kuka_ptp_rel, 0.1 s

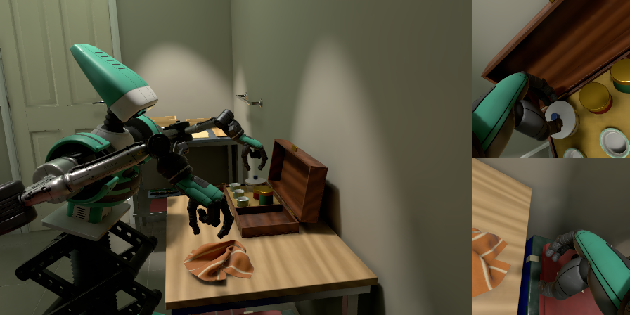R joints 114 96 -79 123 80 -76 34, 476 -388 167, 0 0 -100, 99 -11 0, 43, tips 15 17 125, 24 75 125, 6 74 126, -10 40 66, -21 39 59. L joints 78 73 -49 125 58 -86 59, 531 288 128, 3 0 -100, -97 -24 -3, 30, tips 15 -25 124, 24 -70 125, 6 -69 125, -10 -41 65, -22 -40 58. Torso joints 135. Base. Camera 642 -1217 547, -12 96 -24, 99 11 -3

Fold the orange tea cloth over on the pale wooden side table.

R: PTP_REL {A1 -0.41, A2 0.15, A3 -0.16, A4 -0.76, A5 2.25, A6 1.57, A7 -4.74}
R: GRIP(31.2)
R: SET_thumb({thumb_x 0.0, thumb_y 1.8, thumb_z 0.0})
L: PTP_REL {A1 0.70, A2 -4.14, A3 -0.72, A4 0.39, A5 -1.51, A6 -2.21, A7 0.95}
L: GRIP(30.4)
L: SET_ring({ring_x 0.0, ring_y 1.1, ring_z 0.1})
